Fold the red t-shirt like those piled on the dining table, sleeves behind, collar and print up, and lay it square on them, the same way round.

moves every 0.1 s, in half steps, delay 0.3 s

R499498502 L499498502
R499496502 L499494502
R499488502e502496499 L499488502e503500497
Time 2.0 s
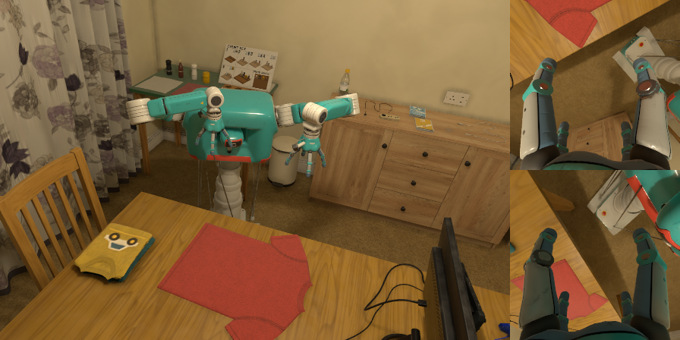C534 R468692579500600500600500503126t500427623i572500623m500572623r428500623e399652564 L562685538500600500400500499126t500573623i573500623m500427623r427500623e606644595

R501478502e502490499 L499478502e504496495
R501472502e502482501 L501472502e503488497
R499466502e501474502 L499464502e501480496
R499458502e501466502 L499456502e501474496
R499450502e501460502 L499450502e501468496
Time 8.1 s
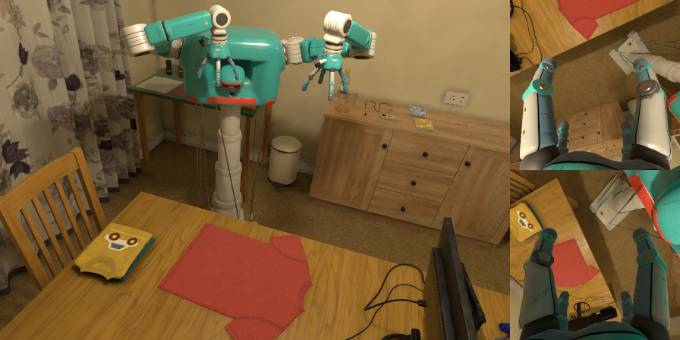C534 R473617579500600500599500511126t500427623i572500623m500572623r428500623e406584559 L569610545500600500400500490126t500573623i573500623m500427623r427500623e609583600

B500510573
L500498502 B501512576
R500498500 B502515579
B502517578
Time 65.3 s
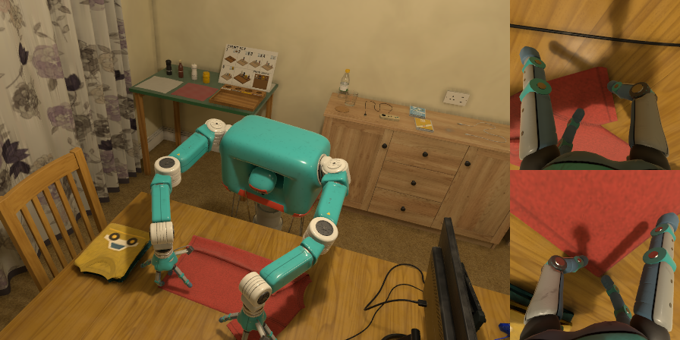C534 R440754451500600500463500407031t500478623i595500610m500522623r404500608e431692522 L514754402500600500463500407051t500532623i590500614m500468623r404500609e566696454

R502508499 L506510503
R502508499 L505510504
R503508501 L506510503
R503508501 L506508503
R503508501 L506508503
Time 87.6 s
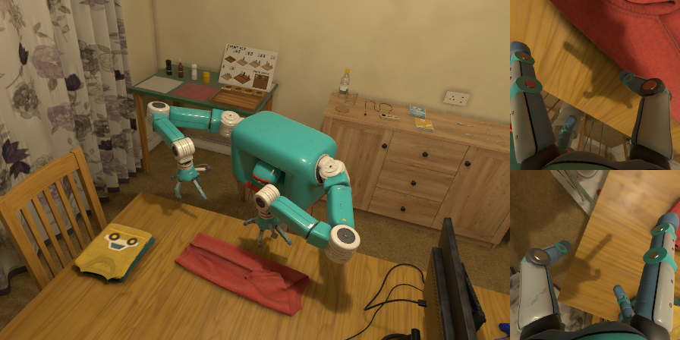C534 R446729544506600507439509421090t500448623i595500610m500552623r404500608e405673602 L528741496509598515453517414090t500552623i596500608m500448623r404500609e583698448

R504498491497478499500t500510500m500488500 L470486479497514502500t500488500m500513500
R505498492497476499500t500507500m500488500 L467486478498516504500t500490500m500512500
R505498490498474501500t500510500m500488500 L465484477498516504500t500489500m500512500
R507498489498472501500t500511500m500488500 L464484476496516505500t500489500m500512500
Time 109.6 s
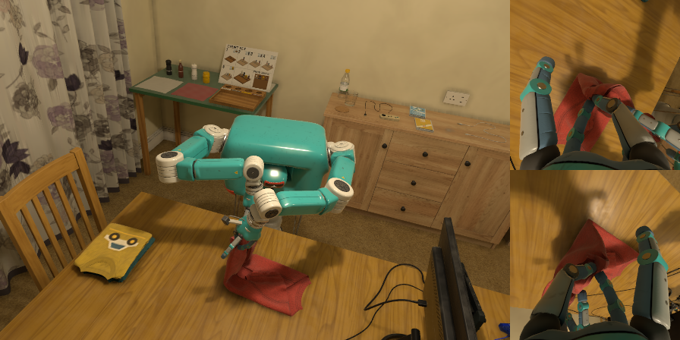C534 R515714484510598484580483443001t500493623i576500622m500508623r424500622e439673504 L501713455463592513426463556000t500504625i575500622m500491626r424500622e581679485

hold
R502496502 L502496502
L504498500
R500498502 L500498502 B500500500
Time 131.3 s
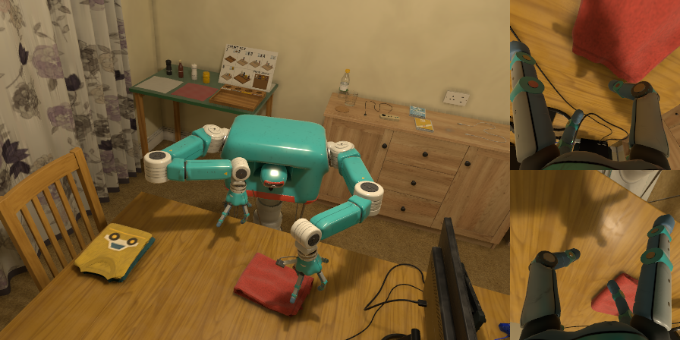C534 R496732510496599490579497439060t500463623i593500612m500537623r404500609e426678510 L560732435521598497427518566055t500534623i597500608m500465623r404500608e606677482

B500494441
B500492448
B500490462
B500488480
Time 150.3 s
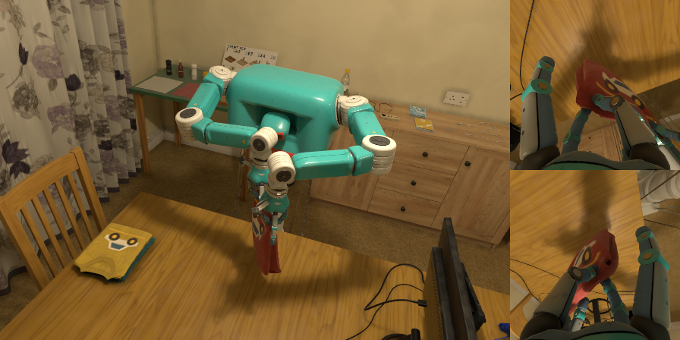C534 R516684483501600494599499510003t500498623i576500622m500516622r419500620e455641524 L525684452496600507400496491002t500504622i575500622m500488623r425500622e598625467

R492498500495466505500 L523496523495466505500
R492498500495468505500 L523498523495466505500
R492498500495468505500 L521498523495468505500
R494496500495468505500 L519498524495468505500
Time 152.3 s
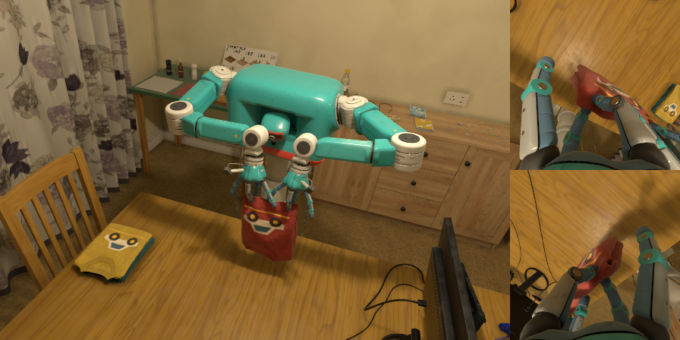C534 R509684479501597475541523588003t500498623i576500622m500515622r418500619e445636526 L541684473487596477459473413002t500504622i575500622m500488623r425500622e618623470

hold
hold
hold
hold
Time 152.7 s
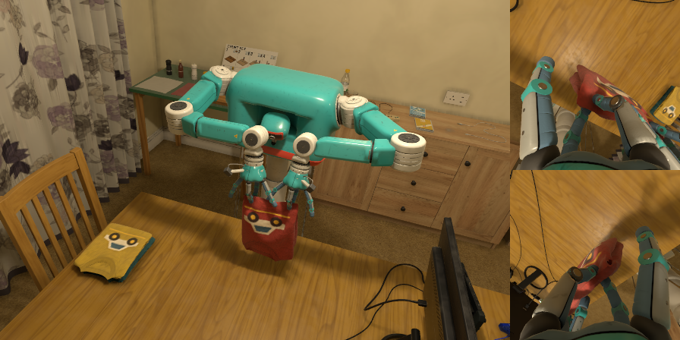C534 R510684479502596474540524589003t500498623i576500622m500515622r418500619e445636526 L541684473487596476459473413002t500504622i575500622m500488623r425500622e618623470

hold
hold
hold
B500500498
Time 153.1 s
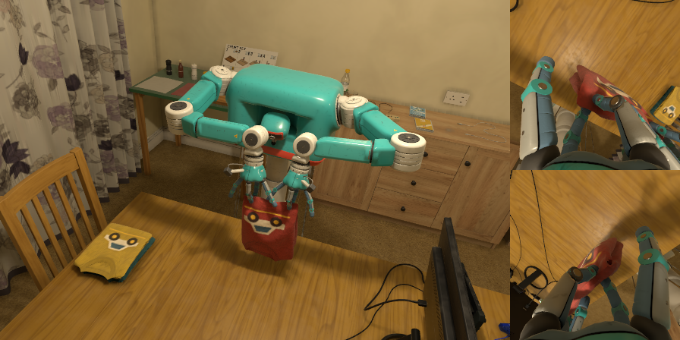C534 R510684479502596474540524589003t500498623i576500622m500515622r418500619e445636526 L541684473487596476459473413002t500504622i575500622m500488623r425500622e618623470

B499500493
B497500485
B496500476
R500496506 B495499469
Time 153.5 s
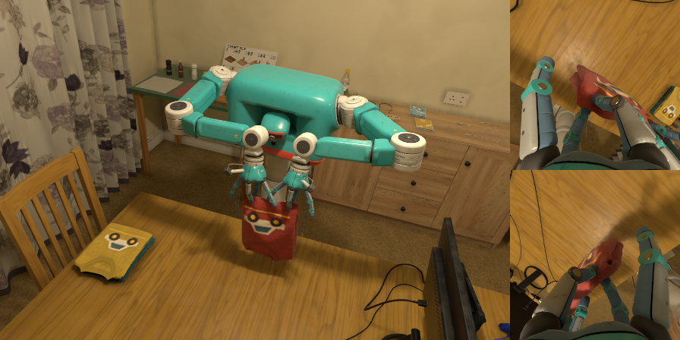C534 R510684479502596474540523589003t500498623i576500622m500515622r418500619e445636526 L541684473487596476459473413002t500504622i575500622m500488623r425500622e618623470

B494498463
L498498501 B493497456
B491496449
B490495443
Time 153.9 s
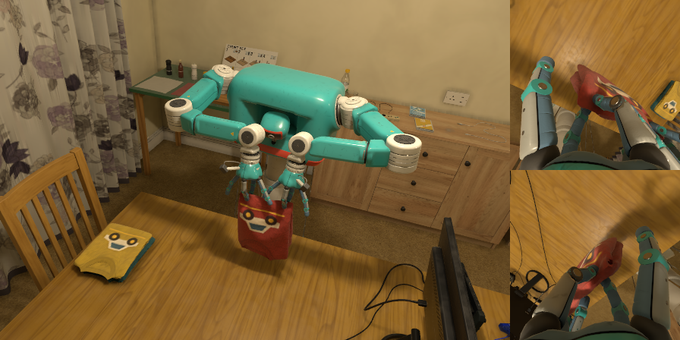C534 R505684482500596474545524586003t500498623i576500622m500515622r417500619e443636532 L536684474486596477454473415002t500504622i575500622m500488623r425500622e613623466

R501496502 B490493434
R499496503 B489491427
L497498499 B488490420
L498498501498500501500 B488489410
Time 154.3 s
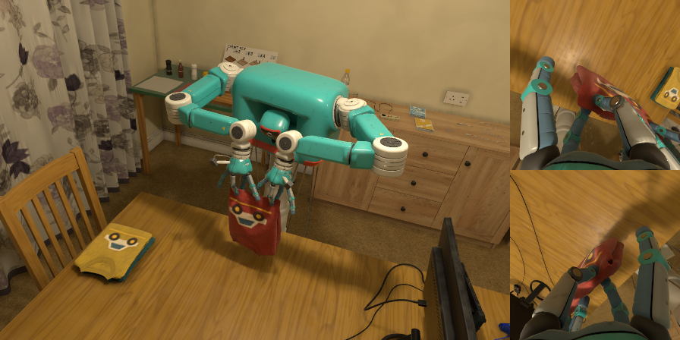C534 R496684490497596474555524580003t500498623i576500622m500515622r417500619e441637547 L526684478483596479444473421002t500504622i575500622m500488623r425500622e601623461

B488487404
R498498501 B489485399
R498498501 B489483392
R497498500500502500500 L499498501 B489481391
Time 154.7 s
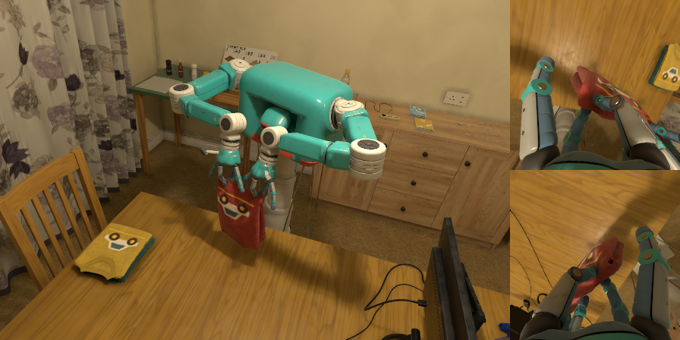C534 R485684502492596475568524569003t500498623i576500622m500515622r417500619e440636569 L512684485479596482432473432002t500504622i575500622m500488623r425500622e583623455

R500498500 B488479390
Lt500477481 B488477389
B488474388
R499498502 L499498502 B487472388
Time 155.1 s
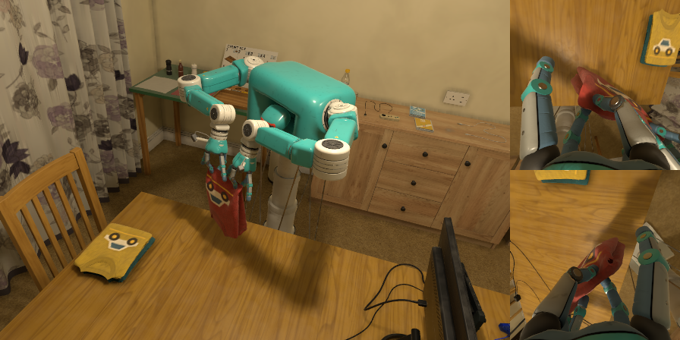C534 R472684521487596477582524552003t500498623i576500622m500515622r417500619e444637595 L494684498476596487418472450002t500504622i575500622m500488623r425500622e557623452

B487470388
B487467391
B488465395
B488462397
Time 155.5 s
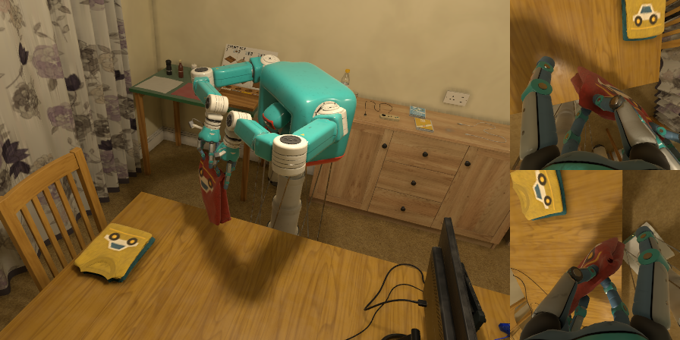C534 R463684542481596481592524530003t500498623i576500622m500515622r417500619e454637621 L479684515473596493408472471002t500503622i575500622m500488623r425500622e528623455

B488460400
B488458407
B488455412
B489453416
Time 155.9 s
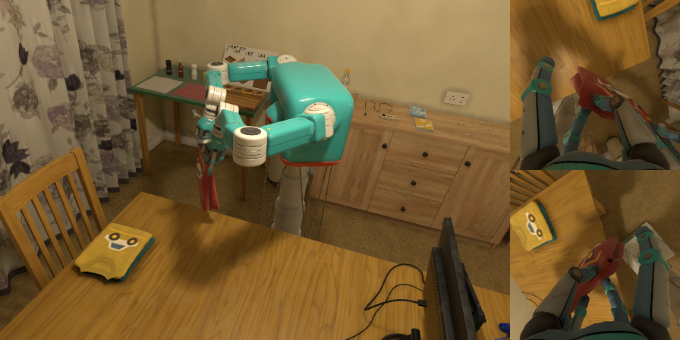C534 R458684564478596486597524507003t500498623i576500622m500515622r417500619e468637643 L468684534472596499404472493002t500503622i575500622m500488623r425500622e502623464

B490451423
L500498502 B490449435
B491446450
L504496494 B491445453
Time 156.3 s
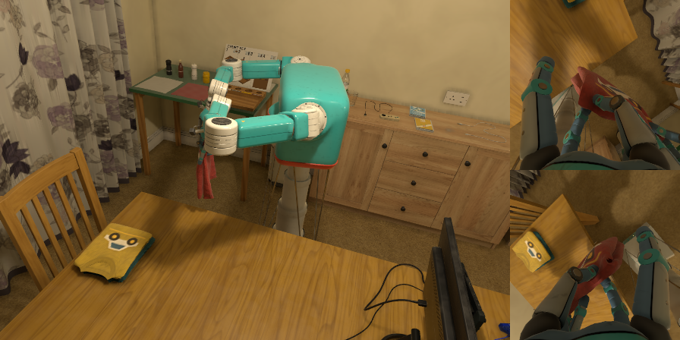C534 R458684583475596491596524488003t500498623i576500622m500515622r417500619e483637659 L462684551473596505405472513002t500503622i575500622m500488623r425500622e481623477

R504496500500500500500 B492443461
R498498502 B493441476
R498498498 B494440483
hold
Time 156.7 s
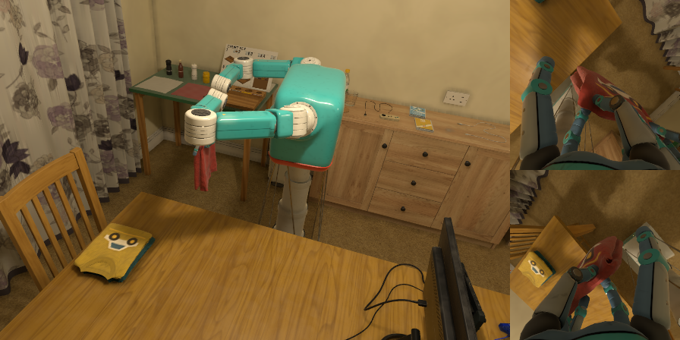C534 R460684597474596495594524474003t500498623i576500622m500515622r417500619e496637668 L458684565474596509408472526002t500503622i575500622m500488623r425500622e466623488

L506496497 B500439497
B509438499
B523438514
R490502500 L492502500 B534440522
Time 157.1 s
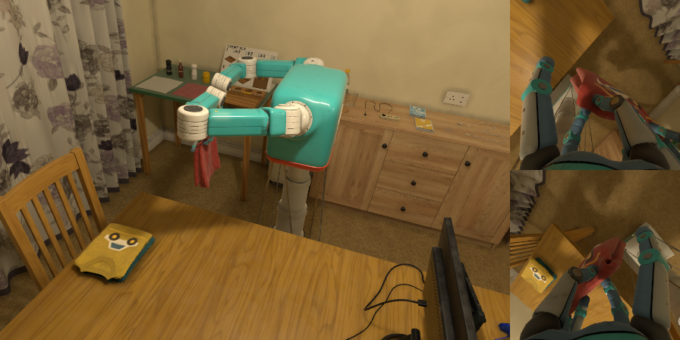C534 R460684601474597496592523470003t500498623i576500622m500515622r417500619e500637671 L457684569474596510409472531002t500503622i575500622m500488623r425500622e462623493

B543441522
B552442522
B560443522
B565444521
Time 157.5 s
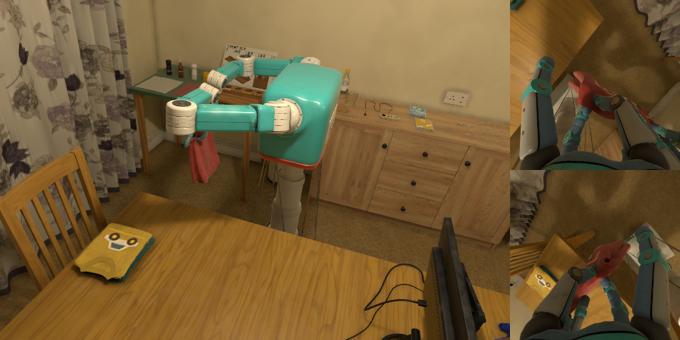C534 R451684609474597497591523466003t500498623i576500622m500515622r417500619e494637676 L447684577475596511410472535002t500503622i575500622m500488623r425500622e449623500

B568445521
B568446521
L506496499500500500500 B566447522
R505496497 B562448523
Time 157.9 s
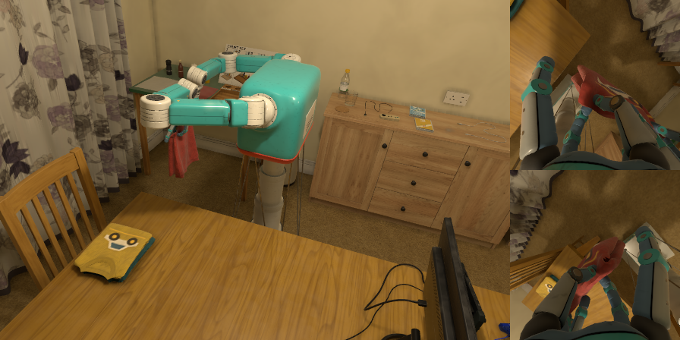C534 R429684617474596497591523466003t500498623i576500622m500515622r417500619e471636684 L425684585475596511410472535002t500503622i575500622m500488623r425500622e426623508

B556449523
B548449523
B539450522
B529450523
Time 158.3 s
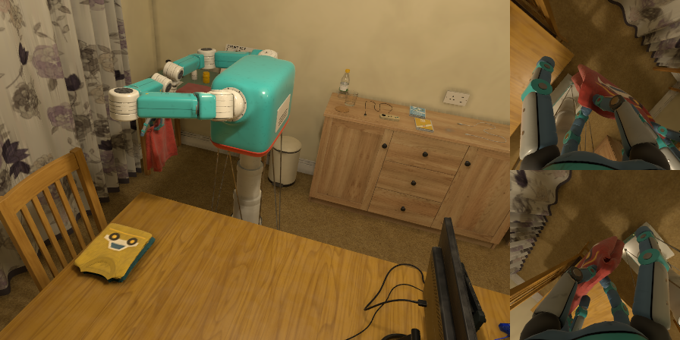C534 R403684626474597497591523465003t500498623i576500622m500515622r417500619e445636693 L398684594475596511410473535002t500503622i575500622m500488623r425500622e399623517

B517450523
hold
hold
hold
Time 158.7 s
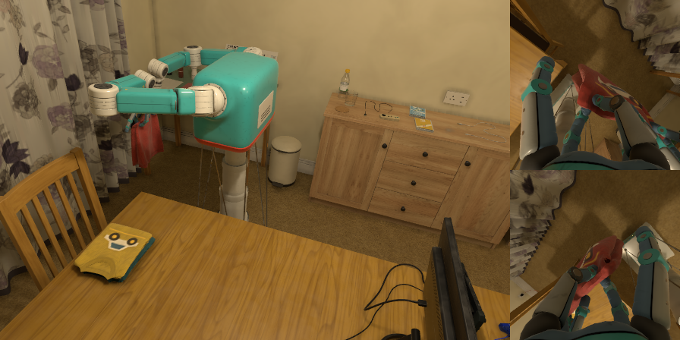C534 R387684632474597497591523465003t500498623i576500622m500515622r417500619e430636699 L382685600475596511410473535002t500503622i575500622m500488623r425500622e383623523

R500498502500500500500
L497498507
hold
hold
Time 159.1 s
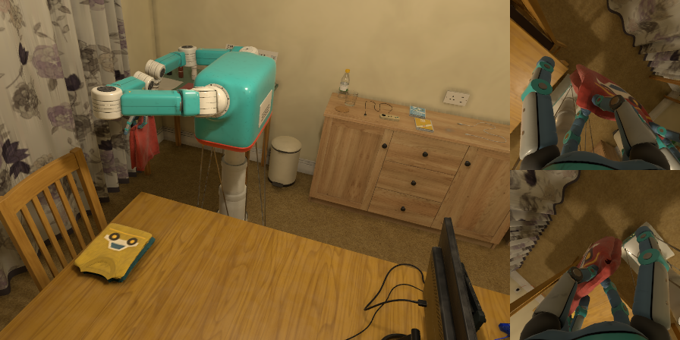C534 R386684626474596496593524471003t500498623i576500622m500515622r417500619e424636696 L383684594474596510409472530002t500503622i575500622m500488623r425500622e388623518

hold
hold
hold
B500500498
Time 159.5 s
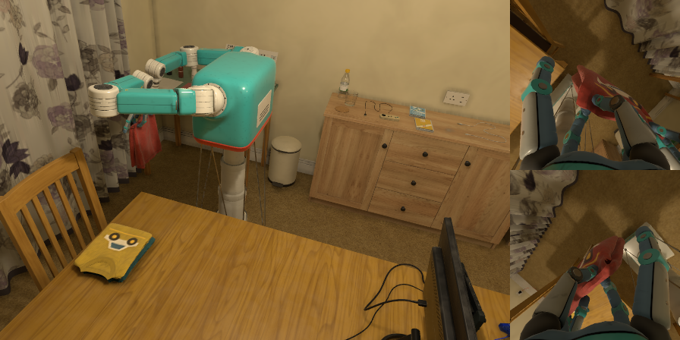C534 R385684630474597496592523468003t500498623i576500622m500515622r417500619e426637698 L382684598475596511409473532002t500503622i575500622m500488623r425500622e385623521

hold
R501498504 L501498504
hold
hold
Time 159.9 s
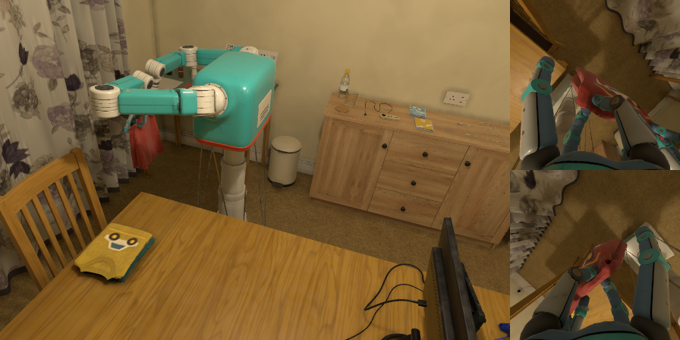C534 R385684628474597496592523469003t500498623i576500622m500515622r417500619e425637697 L382684596474596510409472531002t500503622i575500622m500488623r425500622e386623520

hold
hold
L502496500
hold
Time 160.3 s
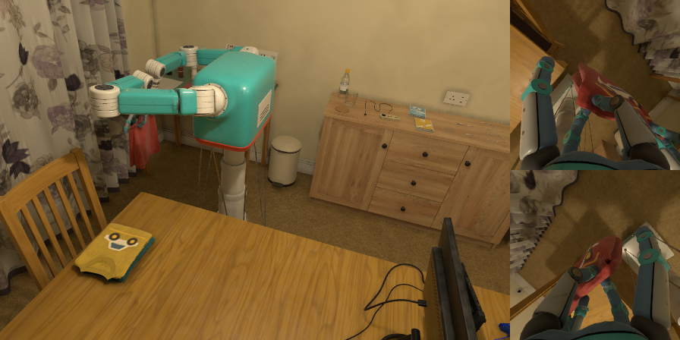C534 R385684629474597496592523469003t500498623i576500622m500515622r417500619e425637698 L382684597475596510409473532002t500503622i575500622m500488623r425500622e386623520

R502496498 L504496497
hold
R502496498 L502498498
hold
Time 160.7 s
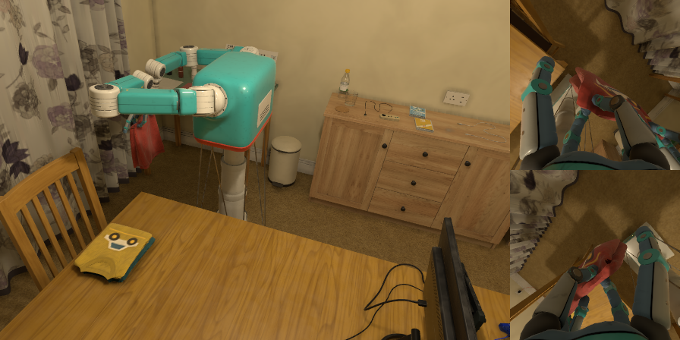C534 R385684629474597496592523469003t500498623i576500622m500515622r417500619e426637698 L382684598475596511409473532002t500503622i575500622m500488623r425500622e385623521

hold
hold
hold
hold
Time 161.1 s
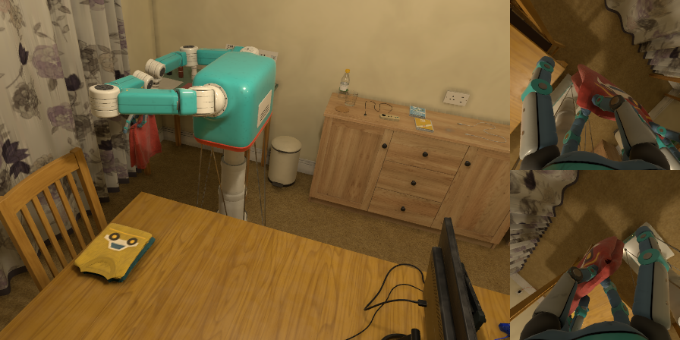C534 R385684629474597496592523469003t500498623i576500622m500515622r417500619e426637698 L382684597475596511409473532002t500503622i575500622m500488623r425500622e385623520

hold
hold
hold
hold
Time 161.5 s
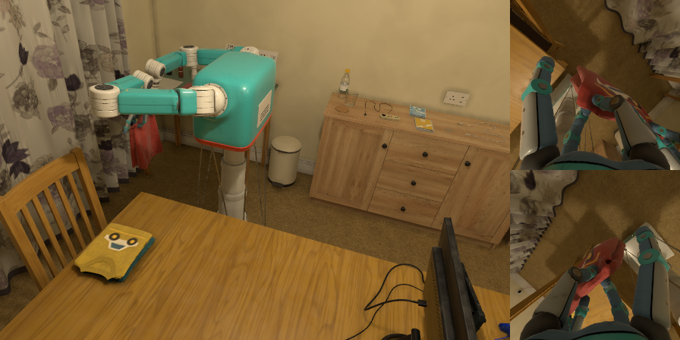C534 R385684629474597496592523469003t500498623i576500622m500515622r417500619e426637698 L382684597475596511409473532002t500503622i575500622m500488623r425500622e385623520

hold
hold
hold
hold
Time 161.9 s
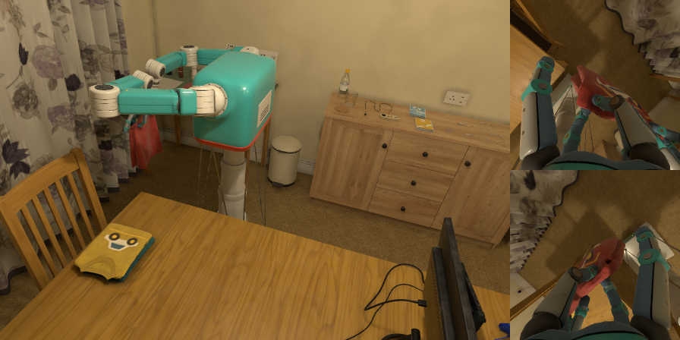C534 R385684629474597496592523469003t500498623i576500622m500515622r417500619e426637698 L382684597475596511409473532002t500503622i575500622m500488623r425500622e385623520

hold
hold
B500500505
B500500513
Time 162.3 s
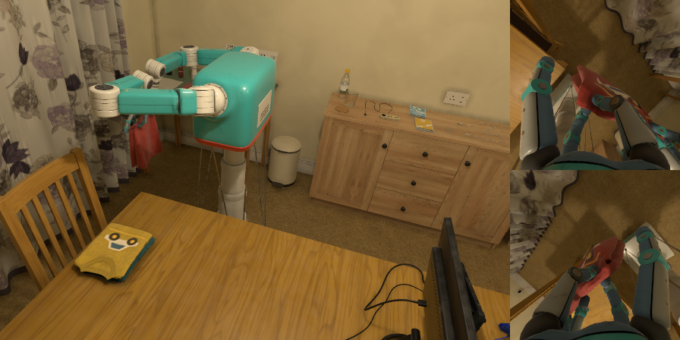C534 R385684629474597496592523469003t500498623i576500622m500515622r417500619e426637698 L382684597475596511409473532002t500503622i575500622m500488623r425500622e385623520

B500500526
B500501538
R503496495 L503496495 B500502546
B500503553
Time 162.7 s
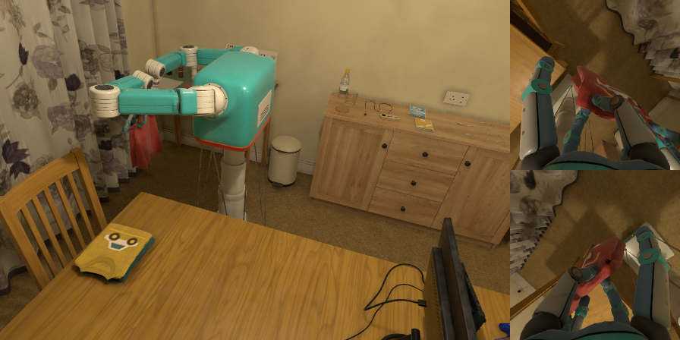C534 R385684628474597496592523469003t500498623i576500622m500515622r417500619e425637697 L382684597475596510409473531002t500503622i575500622m500488623r425500622e386623519

B501505560
B501507567
R500498498 B501509572
L502498498 B500511574
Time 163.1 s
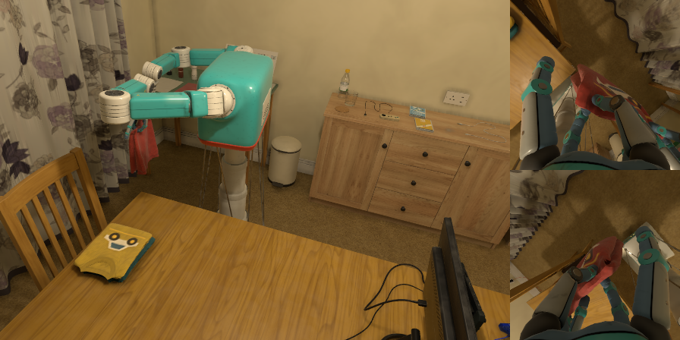C534 R384684616475597492595523481003t500498623i576500622m500515622r417500619e415637690 L385684584473596507406472520002t500503622i575500622m500488623r425500622e399623508

B500514576
B501517577
B502519579
R501498498500498500500 L499498498500498500500 B503521577
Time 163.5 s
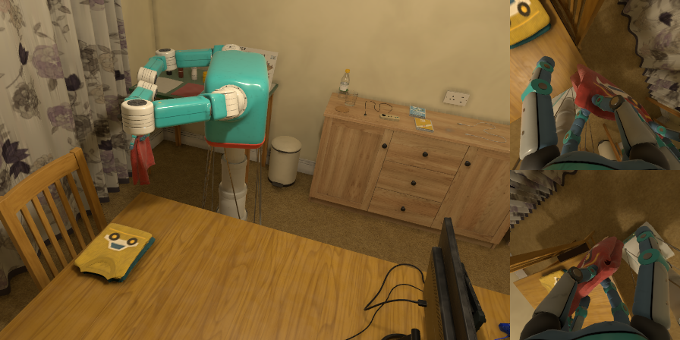C534 R385684596477597487597523502003t500498623i576500622m500515622r417500619e399637674 L393684565473596501404473499002t500503622i575500622m500488623r425500622e422623494

B504524572
L500498500 B504527564
B504530551
R498498503 B503532545
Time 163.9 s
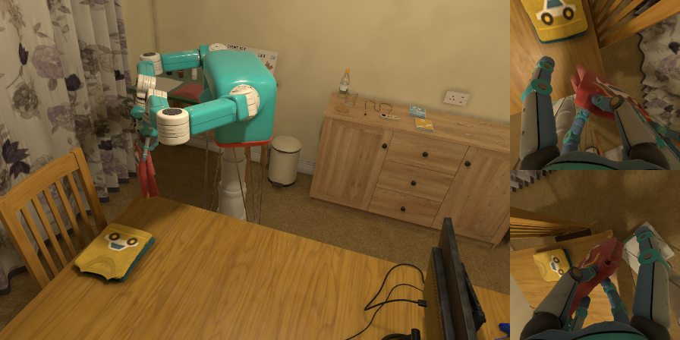C534 R391684574481597482594523525003t500498623i576500622m500515622r417500619e386637653 L406684545473596495407472476002t500503622i575500622m500488623r425500622e452623483

B503533542
B502535532
B502537523
B501538517
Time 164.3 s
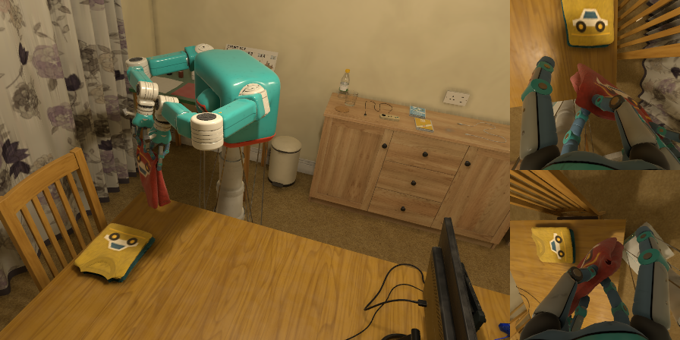C534 R398684557485597479587523544003t500498623i576500622m500515622r417500619e378637633 L419684532475596489414472458002t500503622i575500622m500488623r425500622e476623480

R503496503 L503496503 B501539506
L500496503 B501540503
B504540514
B509540528
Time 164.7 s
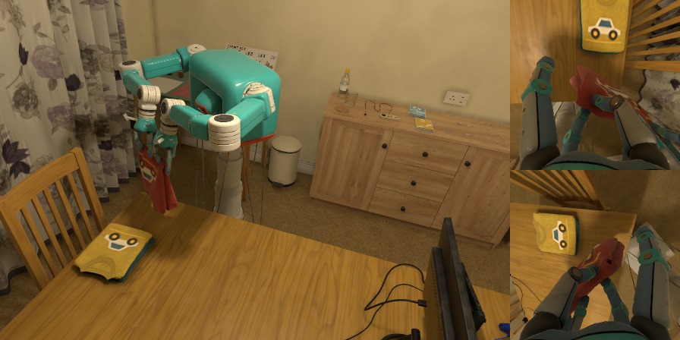C534 R402684549487597477583523551003t500498623i576500622m500515622r417500619e375637624 L425684526476596487418473450001t500503622i575500622m500488623r425500622e487623480

B514542532
L499500496 B518543539
B521544546
B522545549
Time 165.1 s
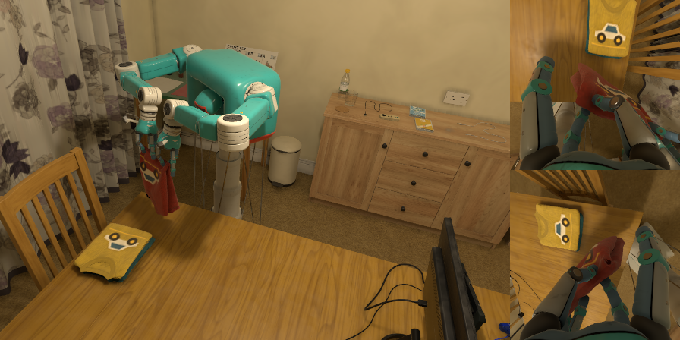C534 R405684543488596476578523557003t500498623i576500622m500515622r417500619e372637615 L429684522477596485422472444001t500503622i575500622m500488623r425500622e494623480

R502498499 B522548548
R502498499 B521550545
B518551537
B514553526
